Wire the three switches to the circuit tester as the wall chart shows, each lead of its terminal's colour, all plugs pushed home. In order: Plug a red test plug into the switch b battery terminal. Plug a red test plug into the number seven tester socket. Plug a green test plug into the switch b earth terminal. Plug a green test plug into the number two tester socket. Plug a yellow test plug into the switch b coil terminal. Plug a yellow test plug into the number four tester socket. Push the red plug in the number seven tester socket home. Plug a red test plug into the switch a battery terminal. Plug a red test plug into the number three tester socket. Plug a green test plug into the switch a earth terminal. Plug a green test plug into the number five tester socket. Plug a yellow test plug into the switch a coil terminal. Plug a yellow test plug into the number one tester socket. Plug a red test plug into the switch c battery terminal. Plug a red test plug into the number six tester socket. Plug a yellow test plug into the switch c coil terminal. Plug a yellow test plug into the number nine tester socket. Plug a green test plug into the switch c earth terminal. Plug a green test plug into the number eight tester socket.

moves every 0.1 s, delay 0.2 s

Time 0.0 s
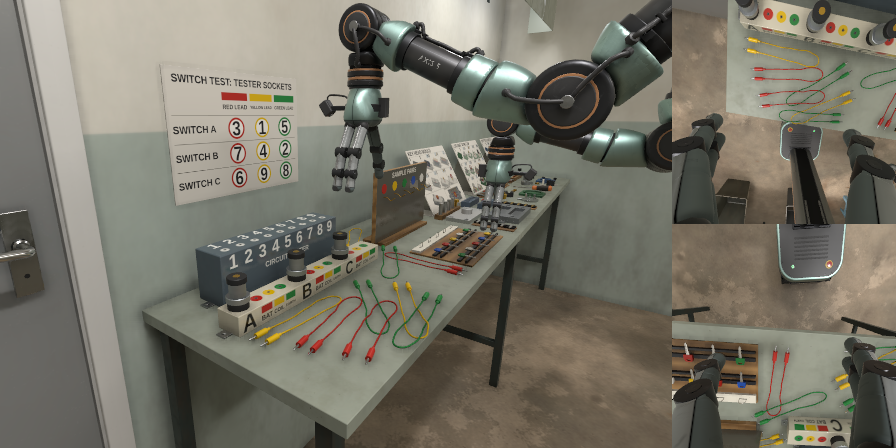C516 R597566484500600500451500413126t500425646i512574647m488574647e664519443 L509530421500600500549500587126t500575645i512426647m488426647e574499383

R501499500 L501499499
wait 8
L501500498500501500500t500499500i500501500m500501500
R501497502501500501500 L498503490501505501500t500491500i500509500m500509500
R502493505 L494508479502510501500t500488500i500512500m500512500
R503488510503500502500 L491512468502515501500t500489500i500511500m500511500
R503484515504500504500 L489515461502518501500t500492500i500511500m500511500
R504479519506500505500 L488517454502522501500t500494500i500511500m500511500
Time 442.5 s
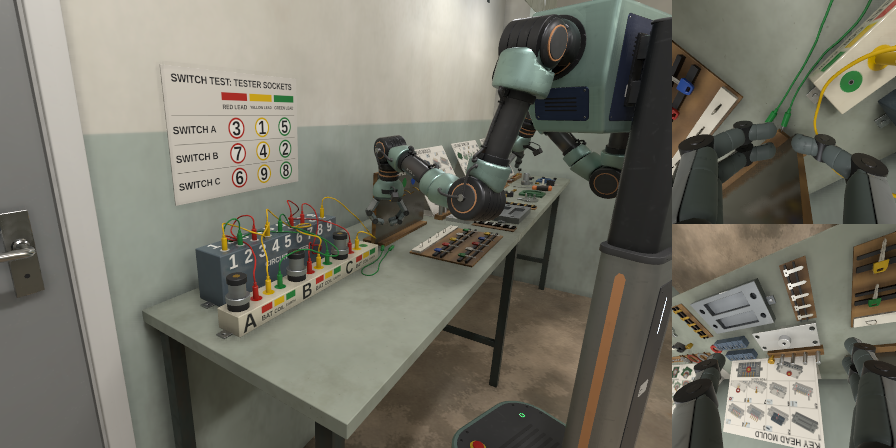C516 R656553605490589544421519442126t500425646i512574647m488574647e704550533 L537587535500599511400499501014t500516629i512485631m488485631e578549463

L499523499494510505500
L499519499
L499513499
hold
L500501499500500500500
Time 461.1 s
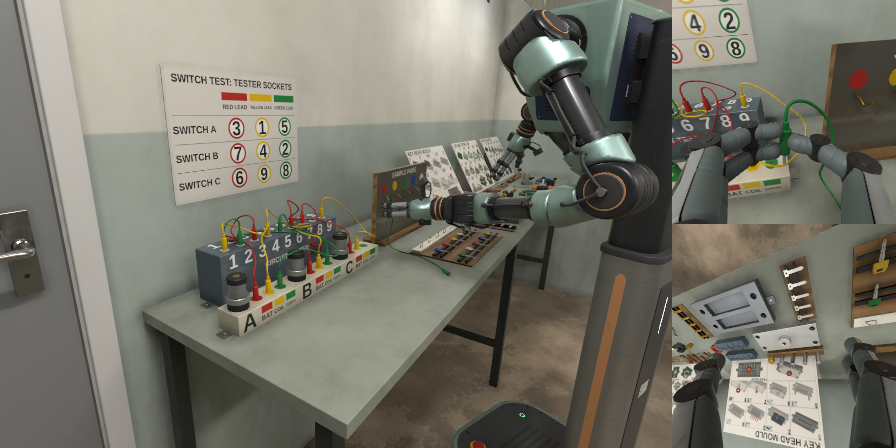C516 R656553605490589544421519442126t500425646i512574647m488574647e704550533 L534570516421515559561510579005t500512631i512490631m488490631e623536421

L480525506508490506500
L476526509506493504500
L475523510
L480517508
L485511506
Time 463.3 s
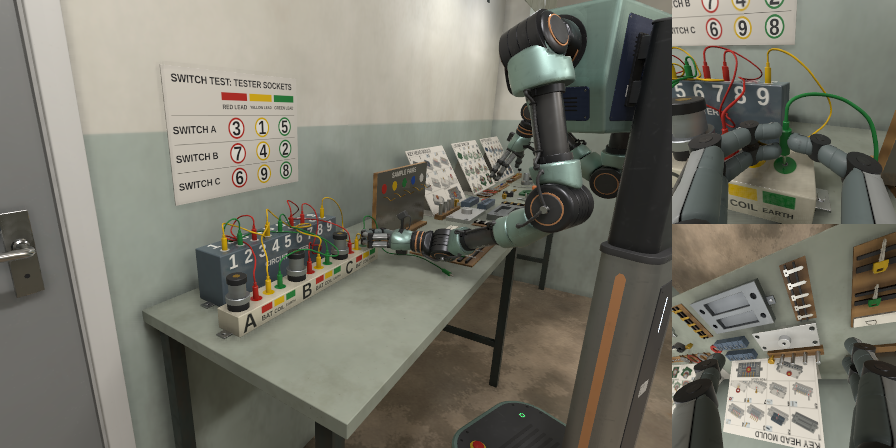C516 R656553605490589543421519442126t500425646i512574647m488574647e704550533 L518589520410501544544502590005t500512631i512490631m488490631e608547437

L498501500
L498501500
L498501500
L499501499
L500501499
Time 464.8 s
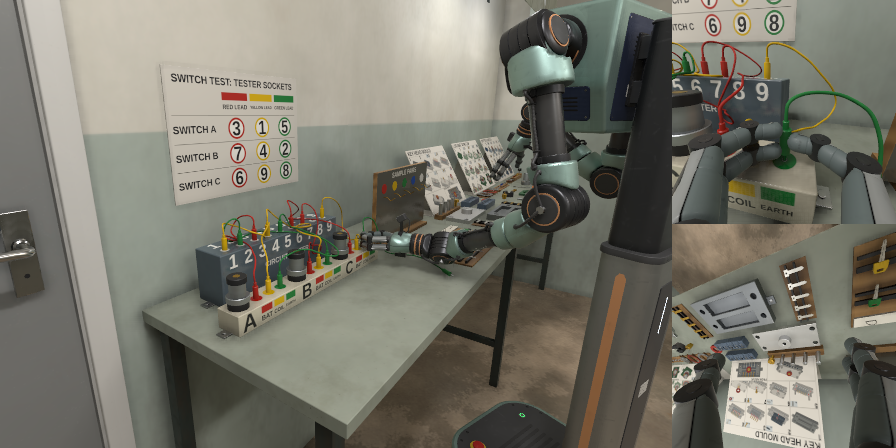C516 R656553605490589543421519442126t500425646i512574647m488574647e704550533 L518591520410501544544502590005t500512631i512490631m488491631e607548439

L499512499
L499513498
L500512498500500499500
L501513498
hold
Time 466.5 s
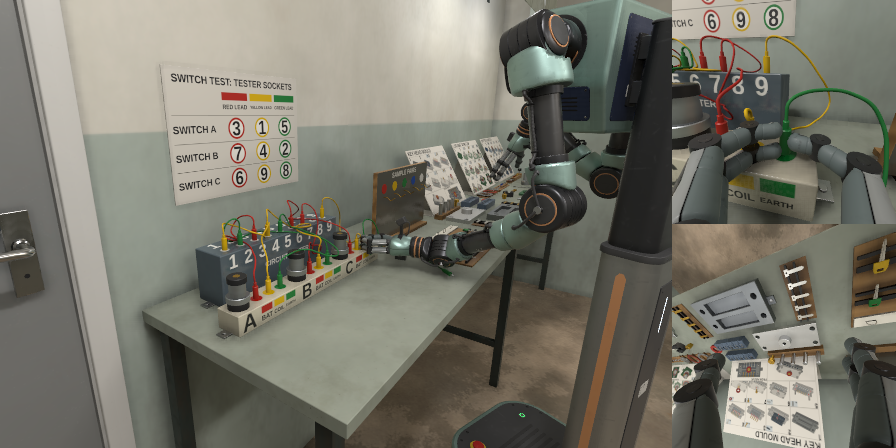C516 R656553605490589543421519442126t500425646i512574647m488574647e704550533 L518593521410501543543503590005t500512631i512490631m488491631e607548440

Lt500501498i500498499m500497499
L500501498t500504499i500495499m500495499
Lt500504499i500494500m500494499
Lt500504500m500494500
Lt500501500i500496501m500494501
Lm500494502
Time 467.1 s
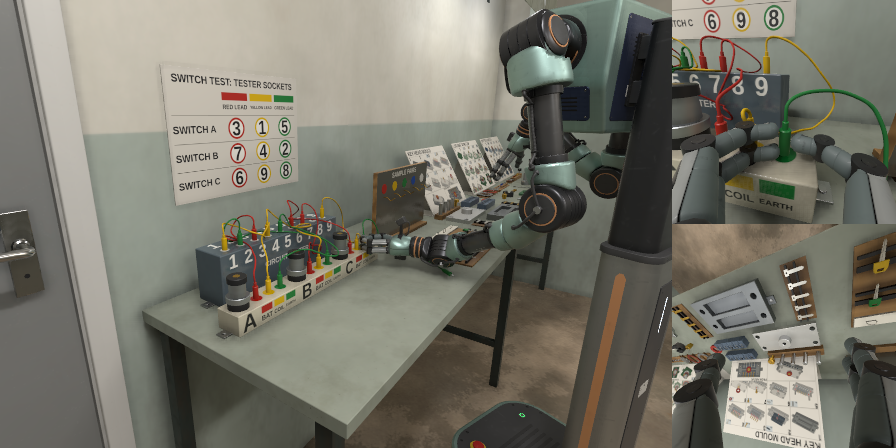C516 R656553605490589543421519442126t500425646i512574647m488574647e704550533 L518593521410501543543502590013t500516629i512485630m488488629e607548440

L503501496
L508500494m500495502
L516499491i500500501
L524498487i500501500
L532494484500501500500i500502500m500500499
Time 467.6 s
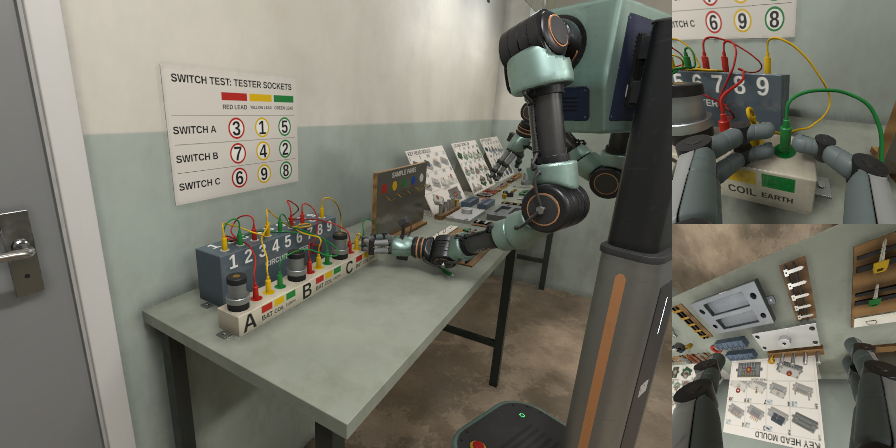C516 R656553605490589543421519442126t500425646i512574647m488574647e704550533 L522593518410501543543502590017t500516629i512483631m488482632e609547438

L539488481500502501500m500501499
L543487479498509500500m500503499
L544491478495520498500m500503500
L540496482492527495500
L535501488489529492500
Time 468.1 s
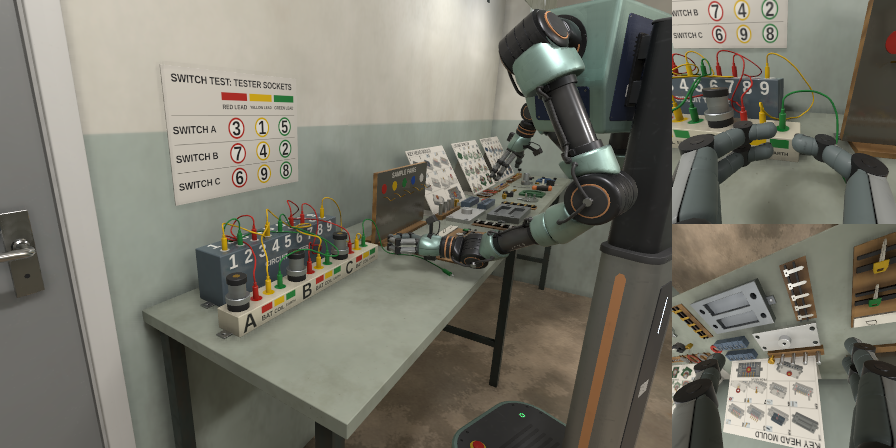C516 R656553605490589543421519442126t500425646i512574647m488574647e704550533 L544588508420506560560505580015t500516629i512485631m488484631e624537424

L530503493485527489500
L525504496481523486500
L521504497478519485500
L519503498477516484500
L518502499476513484500
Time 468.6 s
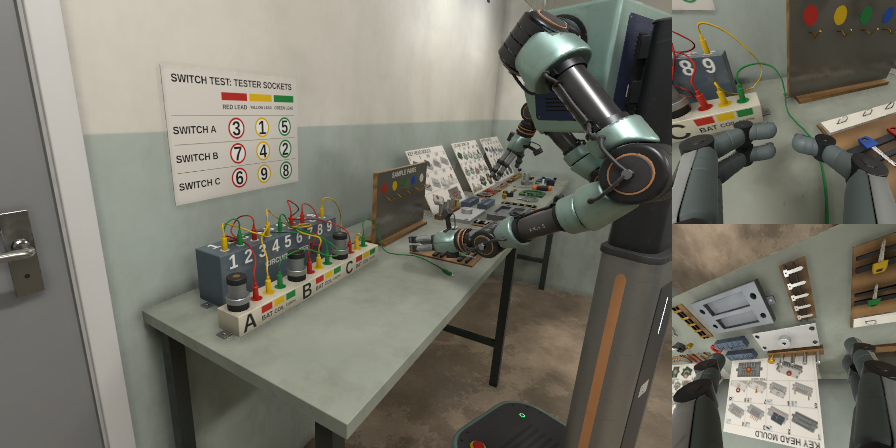C516 R656553604490589544421519442126t500425646i512574647m488574647e704550533 L559591506456544578589508546014t500516629i512485631m488485631e619524402

L516502498474510485500
L514501497473508487500
L513499496474506489500
L512498494474504489500
L511497492473502490500
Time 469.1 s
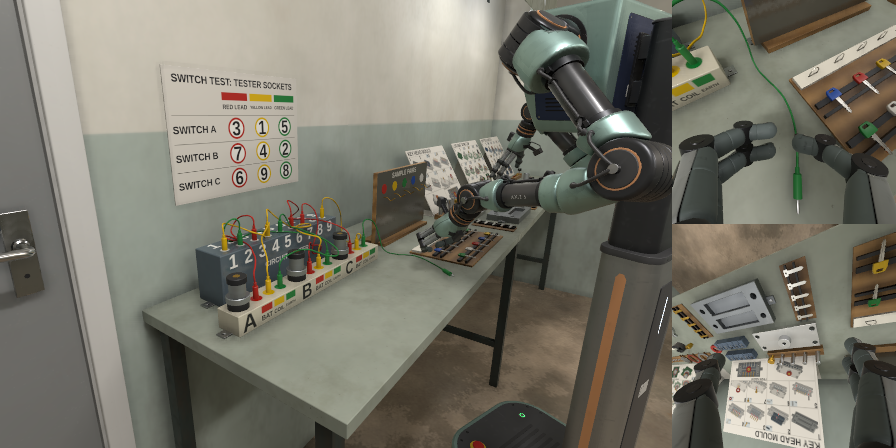C516 R656553604490589544421519442126t500425646i512574647m488574647e704550533 L567592503481583552596503529014t500516629i512485631m488485631e614526402

L510497491473502490500
L509497491474502490500
L508500491476501491500
L508506492480501493500
L507512494486501495500
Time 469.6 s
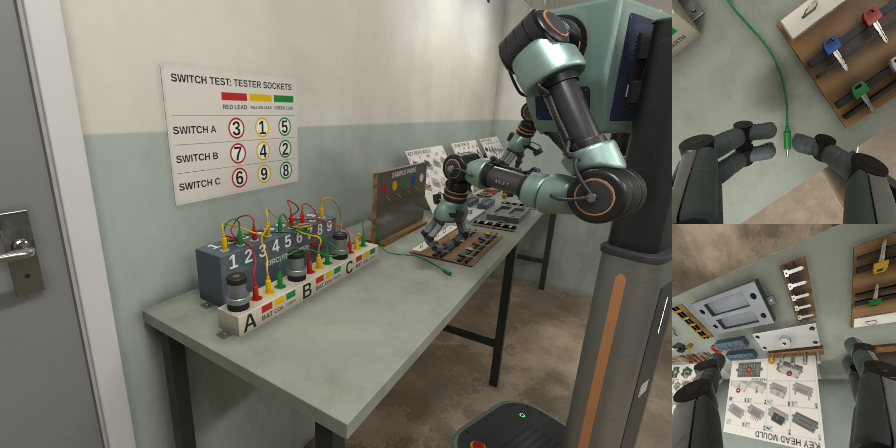C516 R656553605490589544421519442126t500425646i512574647m488574647e704550533 L571592498496599513596501526014t500516629i512485631m488485631e619540425

L504515497492500497500
L501513499
L500508499
hold
hold
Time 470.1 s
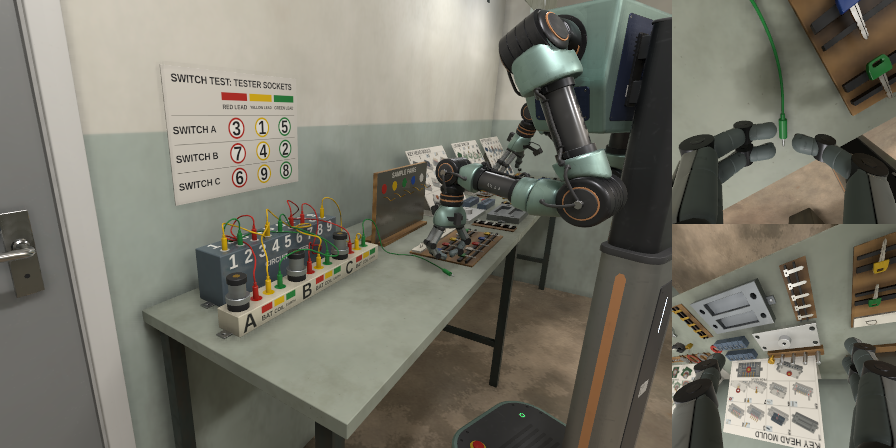C516 R656553605490589543421519442126t500425646i512574647m488574647e704550533 L573598496500600500597500526014t500516629i512485631m488485631e621543433

L501499500
hold
hold
L500504497500498500500
L500508496500496500500
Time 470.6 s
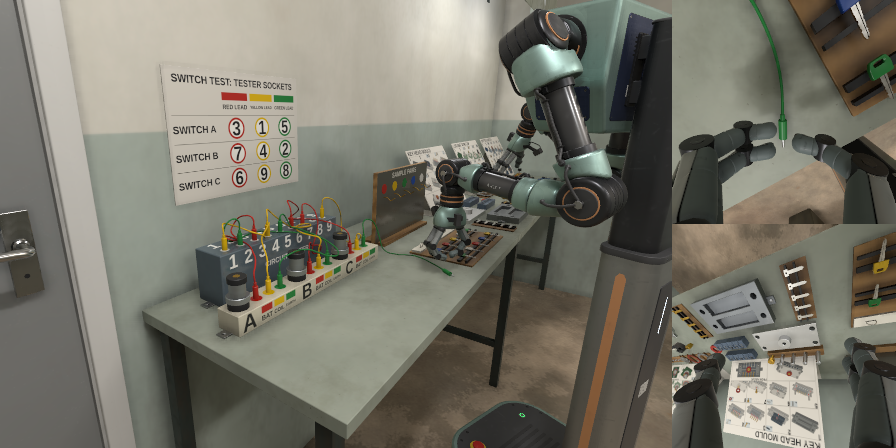C516 R656553605490589543421519442126t500425646i512574647m488574647e704550533 L573598496500600500597500526014t500516629i512485631m488485631e621543433

L501510495500495500500
L501511496501495500500
L501514497
L500516498
L500513499
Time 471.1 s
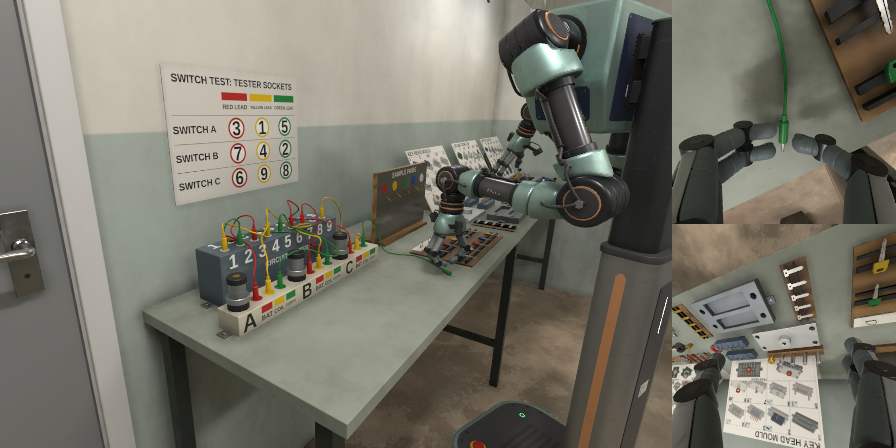C516 R656553605490589543421519442126t500425646i512574647m488574647e704550533 L574604495500600500594500533014t500516629i512485631m488485631e619542430

L500508500
L500504500
L500502500
L500501499
hold
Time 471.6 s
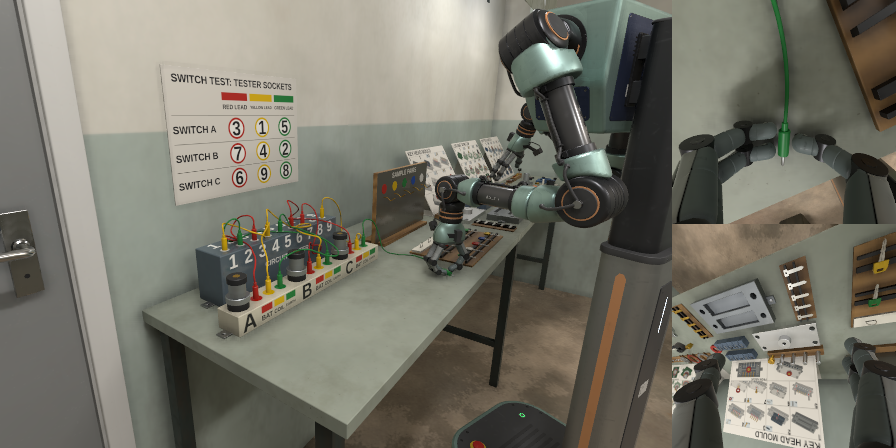C516 R656553605490589543421519442126t500425646i512574647m488574647e704550533 L573608495500600500594500533014t500516629i512485631m488485631e619542430

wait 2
Lt500496500i500505500m500505500
hold
Lt500496500i500505500m500505500
Lt500501500i500501500
Lt500499499i500502499m500501499
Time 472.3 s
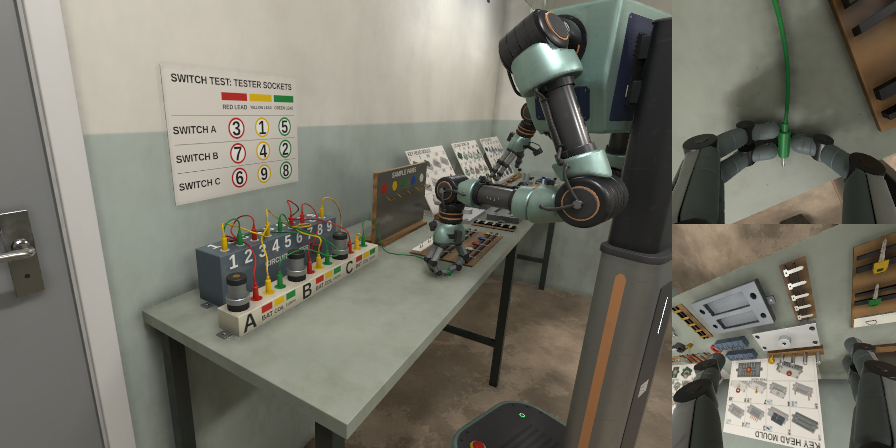C516 R656553605490589543421519442126t500425646i512574647m488574647e704550533 L573608495500600500594500533008t500514630i512488631m488488631e619542430

Lt500497498i500503498m500502498
Lt500495496i500504497m500503497
Lt500496497m500503498
Lt500495498i500504498m500504499
Lm500504499
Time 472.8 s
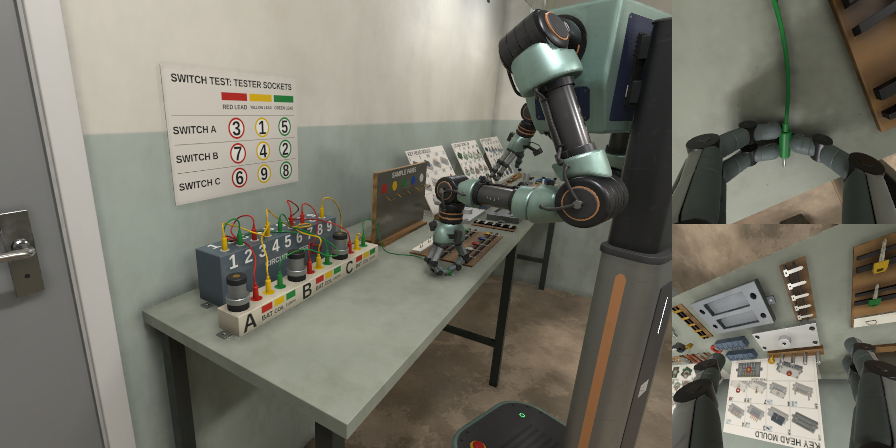C516 R656553605490589543421519442126t500425646i512574647m488574647e704550533 L573608495500600500594500533006t500513628i512489630m488489630e619542430

L500498499
L500497500t500496498m500504498
L501494500
L501491499
L500488499
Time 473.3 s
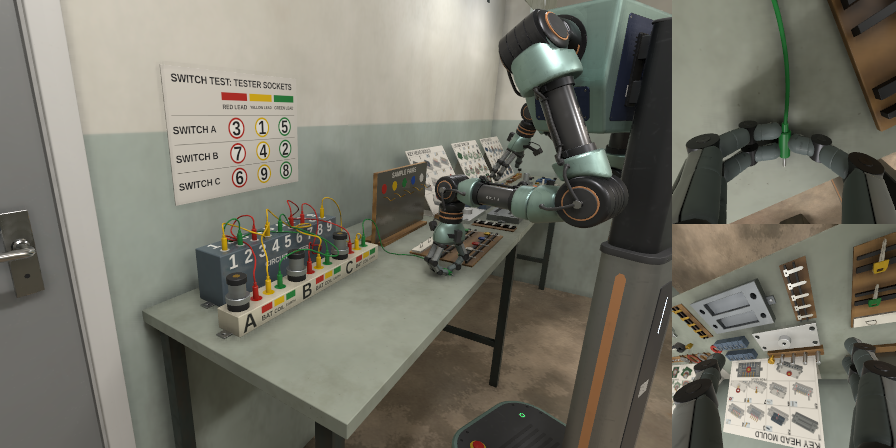C516 R656553605490589543421519442126t500425646i512574647m488574647e704550533 L573607495500600500594500533006t500513629i512489631m488490631e619542430

L500485499
L500487500
hold
L500498499
hold
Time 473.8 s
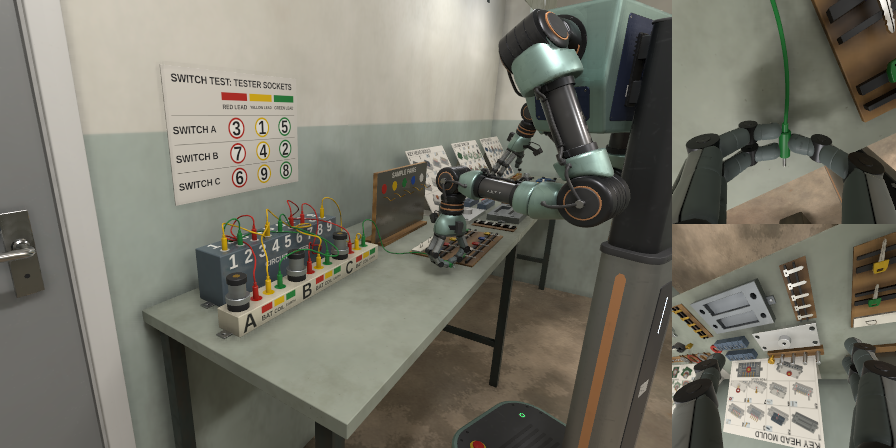C516 R656553605490589543421519442126t500425646i512574647m488574647e704550533 L573602495500600500594500533006t500513629i512489631m488490631e620542430

hold
L498488503503501500500t500492496i500508496m500507496
L495476507507502499500t500487492i500512493m500511493
L490469514514504498500t500486491i500513493m500512493
L486468521520506497500t500486491m500512493
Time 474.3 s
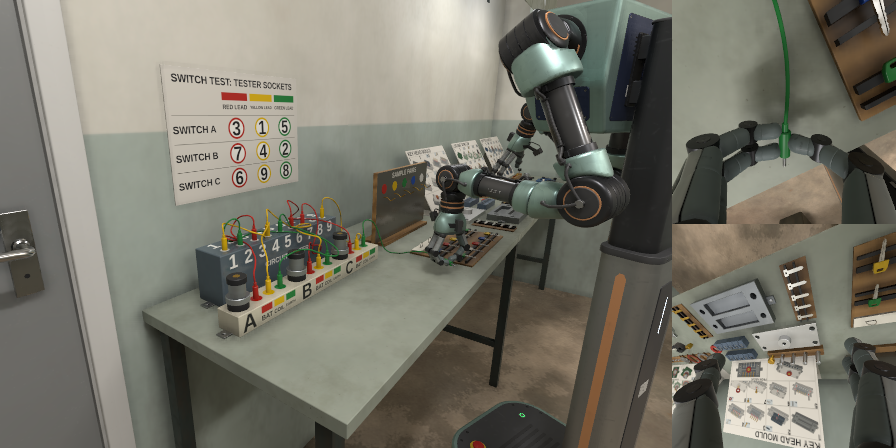C516 R656553605490589543421519442126t500425646i512574647m488574647e704550533 L573598496500600503595499532005t500512629i512490630m488490630e617542428

L484470524522506497500m500512493
L484472526523507496500
L484473527524507496500
L483473527524506495500
L482473526523505495500
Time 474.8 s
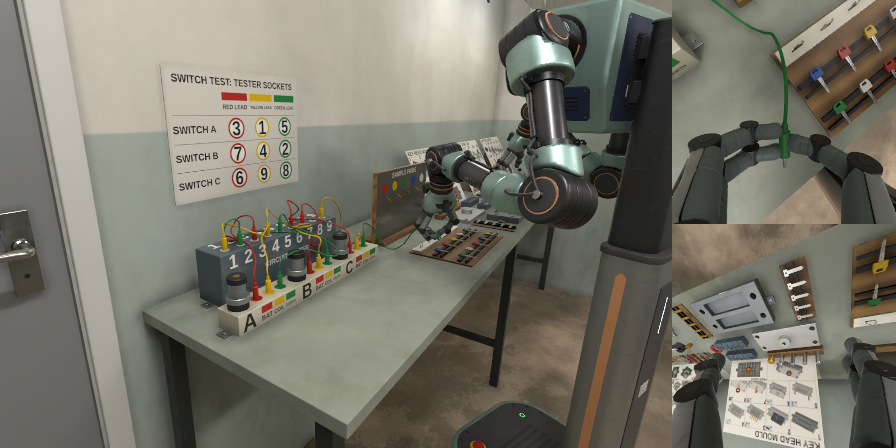C516 R656553604490589544421519442126t500425646i512574647m488574647e704550533 L565581510509590542597483516004t500512629i512490630m488491630e580534409

L481473525524504497500
L480472524527503498500
L478472521528500500500
L474471518528495503500
L471473513527490506500
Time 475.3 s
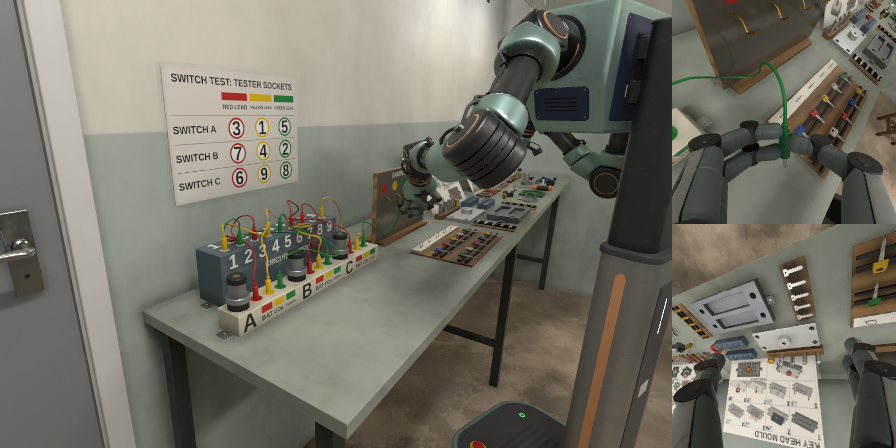C516 R656553605490589544421519442126t500425646i512574647m488574647e704550533 L556567523518567572596473500004t500512629i512490630m488491630e548509403

L466476505527486510500
L463478497526484513500
L459481489523480514500
L455484484519477513500
L452486480514474512500
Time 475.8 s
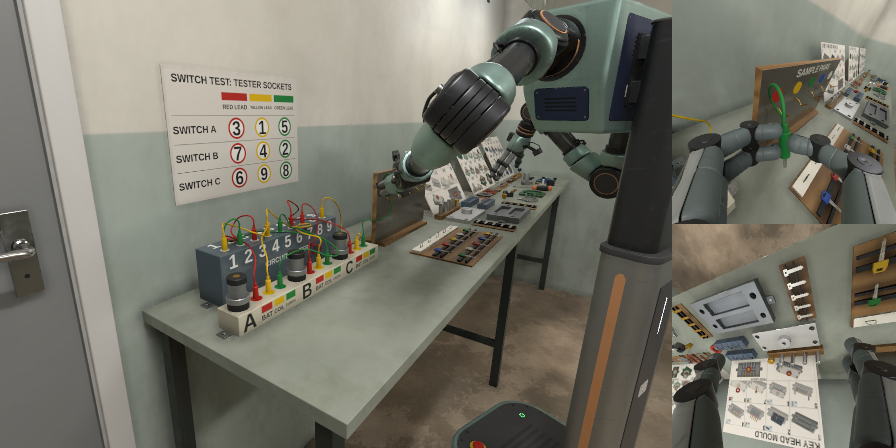C516 R656553605490589543421519442126t500425646i512574647m488574647e704550533 L538554528494526596599486510004t500512629i512490630m488491630e548504400

L451487479509472510500
L450490479504470508500
L447492479501468507500
L446500482499469505500
L445509487498472503500
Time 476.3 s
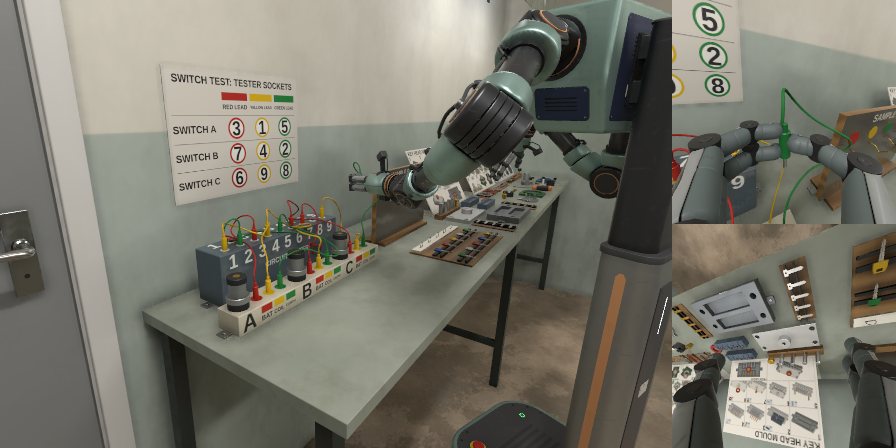C516 R656553604490589544421519442126t500425646i512574647m488574647e704550533 L506547516440503580580500560004t500511629i512490630m488491630e555511399

L454521497498481501500
L463530506499489501500
L476531511i500513492m500512494
L485529510
L493523507500500499500
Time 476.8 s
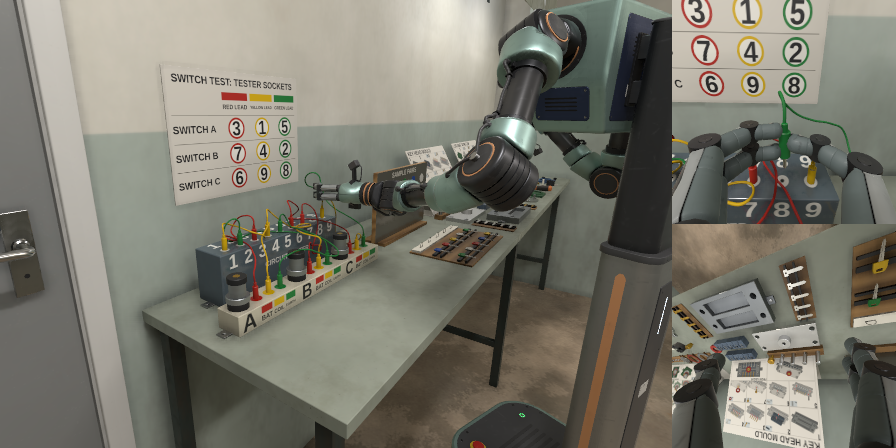C516 R656553605490589543421519442126t500425646i512574647m488574647e704550533 L484557515419503558558504581004t500512629i512490630m488491630e566533414

L498516503
L500507500
hold
L501499500
hold
